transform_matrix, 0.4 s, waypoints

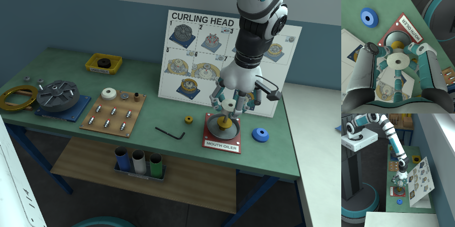R 642 -18 119, 0 0 -100, -47 88 0, 51, tips 0 -34 147, 32 -10 147, 20 28 146, -19 27 147, -32 -11 147. Base. Camera 231 -208 542, 45 49 -75, 76 -65 3
matrix: -0.884 -0.468 0.000 0.642 -0.468 0.884 0.001 -0.018 0.000 0.001 -1.000 0.119; gripper: 0.051; thumb: 0.000 -0.034 0.147; index: 0.032 -0.010 0.147; middle: 0.020 0.028 0.146; ring: -0.019 0.027 0.147; little: -0.032 -0.011 0.147
base: 0.000 0.000 0.000

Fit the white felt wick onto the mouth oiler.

matrix: -0.936 -0.352 -0.002 0.643 -0.352 0.936 0.000 -0.018 0.002 0.001 -1.000 0.107; gripper: 0.047; thumb: 0.000 -0.032 0.146; index: 0.031 -0.010 0.146; middle: 0.019 0.027 0.146; ring: -0.017 0.024 0.146; little: -0.030 -0.010 0.146
